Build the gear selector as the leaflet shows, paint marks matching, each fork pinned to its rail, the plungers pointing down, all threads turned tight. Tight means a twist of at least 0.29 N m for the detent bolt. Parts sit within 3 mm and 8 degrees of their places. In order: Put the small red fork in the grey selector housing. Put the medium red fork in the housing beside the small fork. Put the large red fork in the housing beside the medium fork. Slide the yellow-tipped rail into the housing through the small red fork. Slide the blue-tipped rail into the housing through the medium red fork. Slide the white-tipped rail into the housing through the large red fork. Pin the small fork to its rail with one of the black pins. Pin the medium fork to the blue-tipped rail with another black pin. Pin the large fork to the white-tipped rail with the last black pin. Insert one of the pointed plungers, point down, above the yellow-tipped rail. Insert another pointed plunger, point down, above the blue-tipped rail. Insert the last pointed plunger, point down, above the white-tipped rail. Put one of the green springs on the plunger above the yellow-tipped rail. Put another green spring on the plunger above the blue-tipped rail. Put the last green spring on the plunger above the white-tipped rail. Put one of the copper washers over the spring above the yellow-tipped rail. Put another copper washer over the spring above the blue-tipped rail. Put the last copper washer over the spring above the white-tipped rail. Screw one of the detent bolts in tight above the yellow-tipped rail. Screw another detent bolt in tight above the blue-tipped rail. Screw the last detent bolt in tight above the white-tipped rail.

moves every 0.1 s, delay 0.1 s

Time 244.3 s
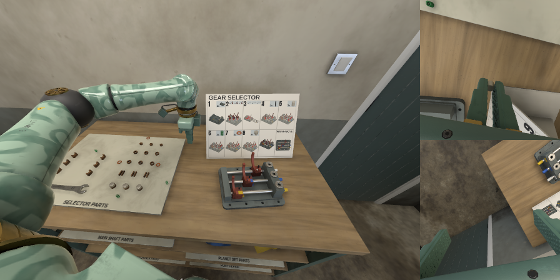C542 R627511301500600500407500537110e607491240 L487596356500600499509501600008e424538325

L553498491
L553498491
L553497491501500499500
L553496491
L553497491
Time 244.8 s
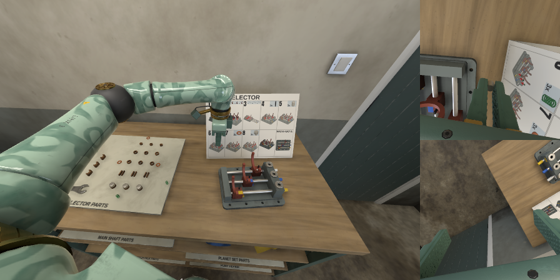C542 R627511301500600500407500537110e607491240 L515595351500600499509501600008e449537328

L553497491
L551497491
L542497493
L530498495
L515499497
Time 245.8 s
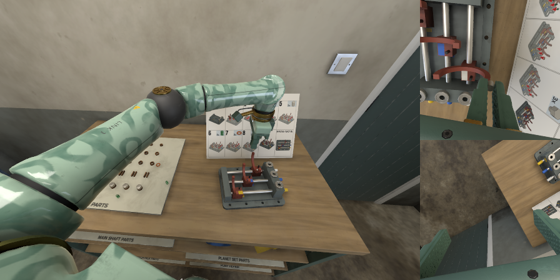C542 R627511301500600500407500537110e607491240 L543594346500600500509500600008e475537321

L499500499 B499495503
B499485508
B498475513
B497466517
B497459521
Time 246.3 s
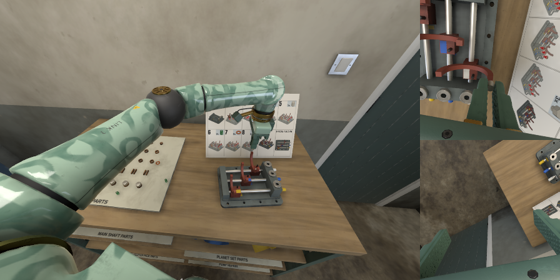C542 R627510301500600500407500537110e609491240 L543594346501600500509500600008e476537320

B497455524
B496454525
B496454524
B497458522
B497464518
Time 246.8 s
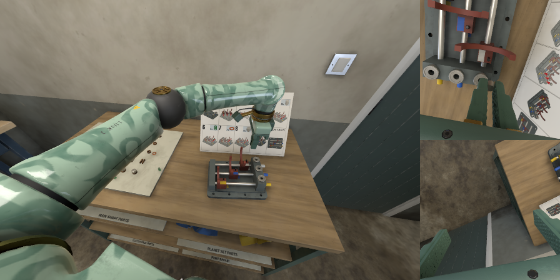C542 R627511301500600500407500537110e607491240 L543594346500600500509500600008e475537321

B498473513
B499484509
hold
hold
hold
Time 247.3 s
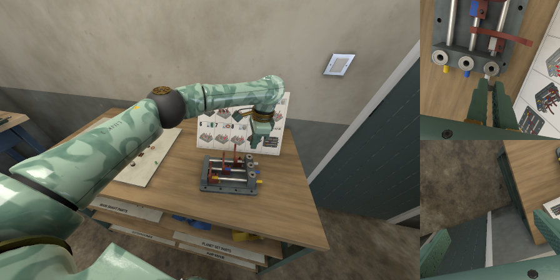C542 R627511301500600500407500537110e607491240 L543594346500600500509500600008e474537322

hold
hold
hold
L499499500
hold
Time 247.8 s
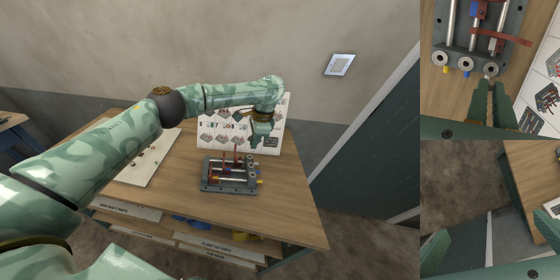C542 R627511301500600500407500537110e607491240 L543594346500600500509500600008e475537321

hold
L500512500
L500524501
L501527501
L501522500
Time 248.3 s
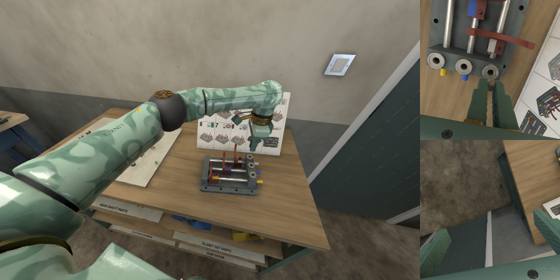C542 R627511301500600500407500537110e607491240 L543601346500600499509501600008e475542321

L500513499
hold
hold
hold
L500502500
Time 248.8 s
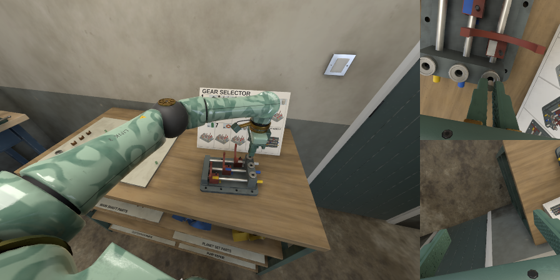C542 R627511301500600500407500537110e607491240 L544605346501600500509500600008e476544321

L500505500
L499506500
L499504500
L500503499
L500502499
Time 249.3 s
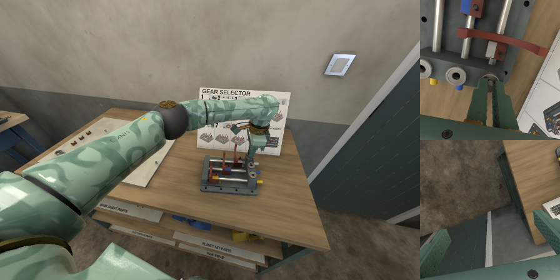C542 R627511301500600500407500537110e607491240 L544608347500600500509500600008e476545321

hold
hold
L499502499500501501500
L499503499500501501512
hold
hold
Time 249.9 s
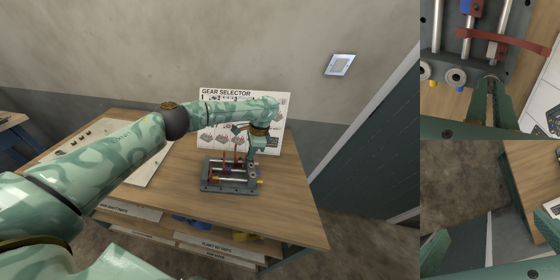C542 R627511301500600500407500537110e607491240 L543609346500600500510500600020e476546320

hold
L500497500
L500486500
L496476499500499500505
L478479500500496500500
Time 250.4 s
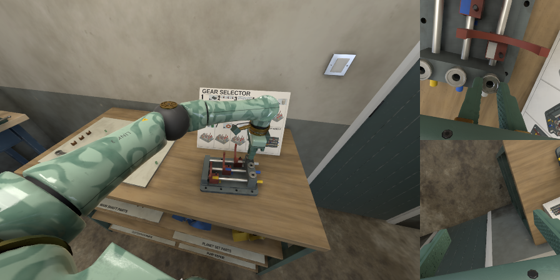C542 R627511301500600500407500537110e607491240 L543605346500600500510500600020e475543321

L458489501500493500500
L446496503500491500500
L443499503500490500500
L443501502499490500500
L443501501499490501500e446494502
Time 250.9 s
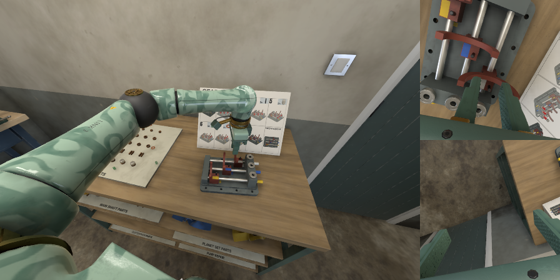C542 R627511301500600500407500537110e607491240 L520601348500600501496499600025e447540328

L442500502499490501500e447493498
L443500502499490500500
L443501502499490500500
L443501502500490501500
L442500502500490501500
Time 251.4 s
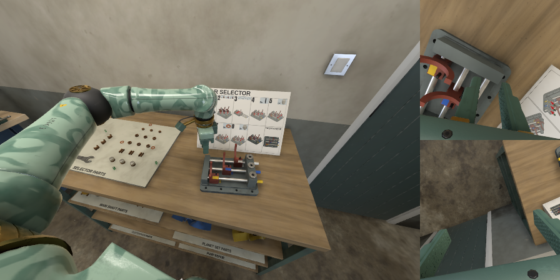C542 R627510301500600500407500537110e607490240 L493601349501600500479500598025e424538325

L443500502499490501500
L443501502499490500500
L443501502500490500500
L443500502500490501500
L444502502499490501500
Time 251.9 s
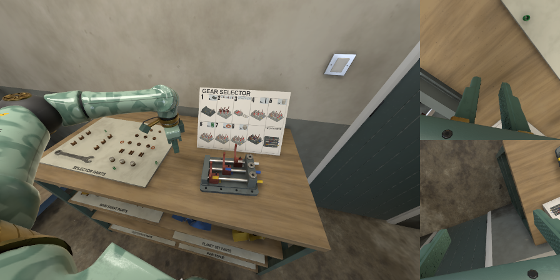C542 R627510301500600500407500537110e607490240 L460601351500600501460500592025e396539312

L450513502499491500500
L458525501500493500500
L474530501500496501500
L489528500500498501500
L498517500
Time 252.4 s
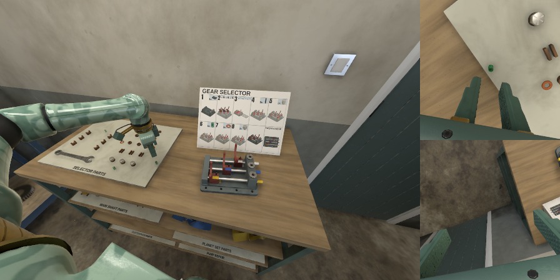C542 R627510301500600500407500537110e607490240 L440612352500600499449500586025e387542304

L500506500
hold
hold
L502511499501500499500
L503522499
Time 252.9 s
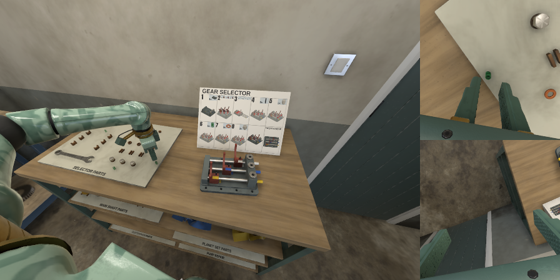C542 R627510301500600500407500537110e607490240 L439615352500600500449500586025e388543304

L501522499
L500515499
L500508499
L500503499
hold
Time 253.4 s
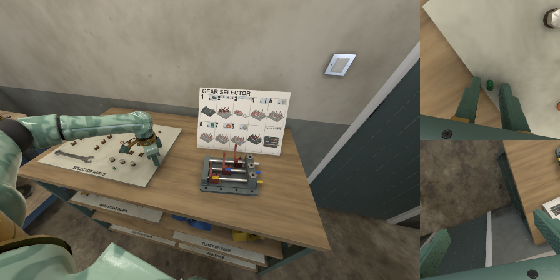C542 R627510301500600500407500537110e607490240 L440624352500600500449500586025e389546305

L500500500
L500500500501500500475
hold
hold
hold
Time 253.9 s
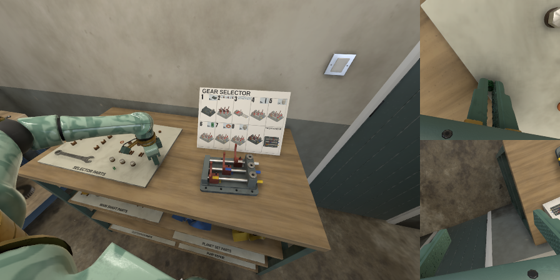C542 R627510301500600500407500537110e607490240 L440624352500600501449499586008e388546305

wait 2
L499491499
L500482499
L500468500
L502457499499500500500e497484498
L511453497
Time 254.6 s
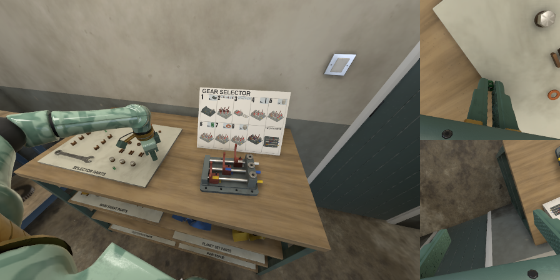C542 R627510301500600500407500537110e607490240 L440612352501600501449499586008e387542303

L523458494499501500500
L538474490
L549489487500502500500
L554497486
L555499486500502500500
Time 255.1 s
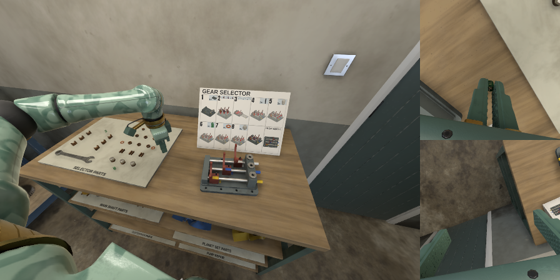C542 R628511301500600500407500537110e607491240 L461600347500600501450499587008e396538312

L555499485
L555499485500502499500
L555499486
L555500486500502499500
L555500486
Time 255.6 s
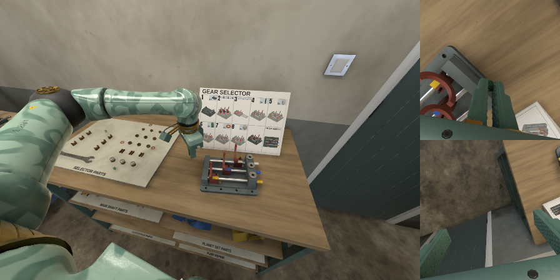C542 R628511301500600500407500537110e607491240 L487600340500600500453500588008e414537322

L554499485500502500500
L554499485
L555499486500502499500
L555499486
L554499486500502499500
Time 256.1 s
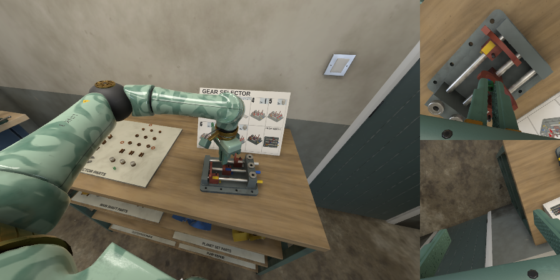C542 R628511301500600500407500537110e607491240 L519600331500600499456501590008e447536328

L554500486
L552502487500502499500
L537510491
L520518495
L507515499501500499500
